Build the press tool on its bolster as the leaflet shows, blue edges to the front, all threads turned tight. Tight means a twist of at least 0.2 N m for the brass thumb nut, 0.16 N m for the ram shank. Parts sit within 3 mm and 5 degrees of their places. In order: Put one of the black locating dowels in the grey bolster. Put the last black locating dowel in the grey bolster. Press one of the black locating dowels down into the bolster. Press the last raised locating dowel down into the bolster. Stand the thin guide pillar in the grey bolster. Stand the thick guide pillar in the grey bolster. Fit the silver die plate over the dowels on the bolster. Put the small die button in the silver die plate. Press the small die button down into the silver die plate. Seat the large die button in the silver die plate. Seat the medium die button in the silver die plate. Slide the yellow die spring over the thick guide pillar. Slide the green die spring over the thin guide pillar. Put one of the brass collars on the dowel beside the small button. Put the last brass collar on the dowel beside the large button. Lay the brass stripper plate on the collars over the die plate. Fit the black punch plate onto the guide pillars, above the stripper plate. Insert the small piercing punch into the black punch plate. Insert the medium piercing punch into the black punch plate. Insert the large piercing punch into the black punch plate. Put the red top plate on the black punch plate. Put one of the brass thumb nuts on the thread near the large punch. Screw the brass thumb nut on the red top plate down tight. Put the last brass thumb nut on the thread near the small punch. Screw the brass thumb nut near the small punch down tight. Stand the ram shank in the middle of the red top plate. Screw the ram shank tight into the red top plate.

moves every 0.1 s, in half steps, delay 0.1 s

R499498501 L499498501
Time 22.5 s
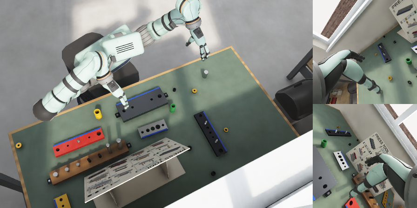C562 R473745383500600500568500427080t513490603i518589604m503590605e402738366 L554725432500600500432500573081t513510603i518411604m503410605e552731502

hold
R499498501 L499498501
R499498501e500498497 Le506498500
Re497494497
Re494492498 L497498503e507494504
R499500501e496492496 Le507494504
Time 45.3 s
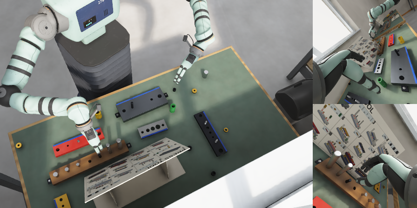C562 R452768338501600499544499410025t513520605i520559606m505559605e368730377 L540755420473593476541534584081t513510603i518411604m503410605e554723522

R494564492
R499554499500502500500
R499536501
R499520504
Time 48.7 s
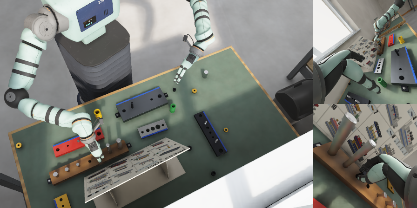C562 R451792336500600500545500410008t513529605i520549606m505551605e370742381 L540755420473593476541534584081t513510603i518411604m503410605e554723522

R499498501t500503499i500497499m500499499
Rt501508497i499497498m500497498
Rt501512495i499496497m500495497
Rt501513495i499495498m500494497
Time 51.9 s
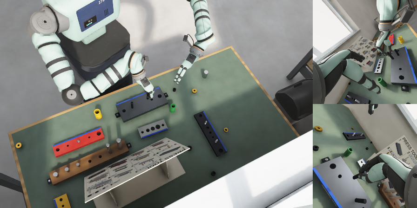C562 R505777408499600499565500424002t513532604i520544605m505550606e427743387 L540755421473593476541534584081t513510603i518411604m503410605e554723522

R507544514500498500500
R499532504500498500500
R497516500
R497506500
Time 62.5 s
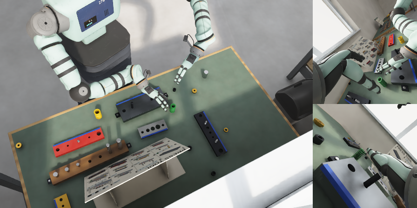C562 R516801406531588465559453434023t547587562i523620581m504626589e429754396 L540755420472593475541534584081t513510603i518411604m503410605e554723522

Rm500503497
L497498500
hold
Rm500500499
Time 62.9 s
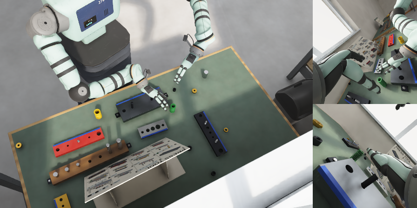C562 R516800406531588465559453434024t547587562i523620581m504628588e428754396 L540755421472593475541534584081t513510603i518411604m503410605e554723522

Rm500500499
hold
Rm500499500
Rm500503496
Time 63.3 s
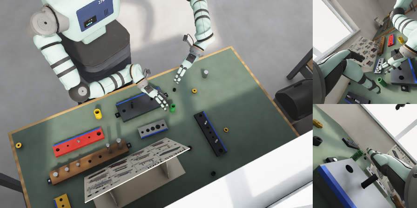C562 R516800406531588465559453434023t547587562i523620581m504626590e428754396 L540755421473593475541534584081t513510603i518411604m503410605e554723522

hold
hold
hold
R497508500
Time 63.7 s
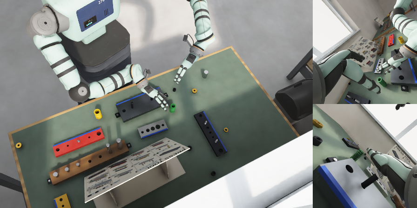C562 R516800406531588465559453434023t547587562i523620581m504626589e428754396 L540755421472593475541534584081t513510603i518411604m503410605e554723522

R497520500
R497522500
R499518499
R497514500m500499500
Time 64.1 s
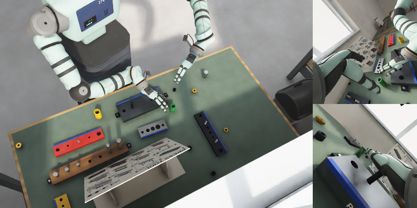C562 R516804406531588464559453434023t547587562i523620581m504626589e428755397 L540755421472593475541534584081t513510603i518411604m503410605e554723522

R497512500m500503496e506498502
R497512500e507496504
R497512500
R497518500m500503496
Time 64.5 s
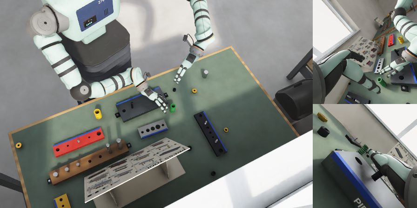C562 R516807406531588464559453434023t547587562i523620581m504626589e429755398 L540754421473593475541534584081t513510603i518411604m503410605e554723522

R497524500
R499526499m500499500
R497530497m500503497
R498530496
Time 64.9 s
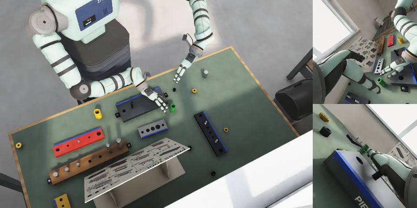C562 R516807406530589466559454434023t547587562i523620581m504625591e429755398 L539754421473593475541534584081t513510603i518411604m503410605e554723522

R498528496
R498516496m500500499
R500502494m500500499
R500480494e498496493
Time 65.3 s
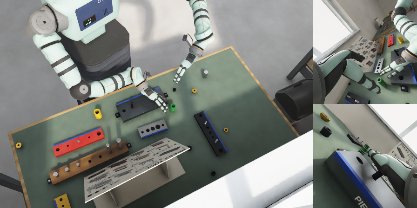C562 R516807406529589466560455434023t547587562i523620581m504627588e429755398 L540755421473593475541534584081t513510603i518411604m503410605e554723521

R497460497m500499500e498490487
R497458500m500503496
R496470502
hold
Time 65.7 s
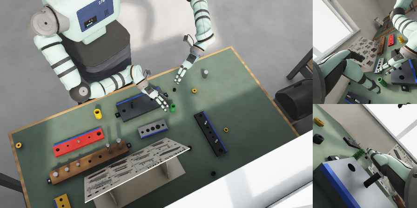C562 R516801406531588465559453434023t547587562i523620581m504625591e429754396 L540755420472593476541534584081t513510603i518411604m503410605e554723522

R497494500
hold
hold
hold
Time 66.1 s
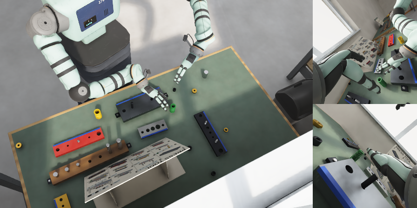C562 R516800406531588465559453434023t547587562i523620581m504626589e428753396 L540755421472593475541534584081t513510603i518411604m503410605e554723522

hold
Rm500499500
Rm500503496
hold
hold
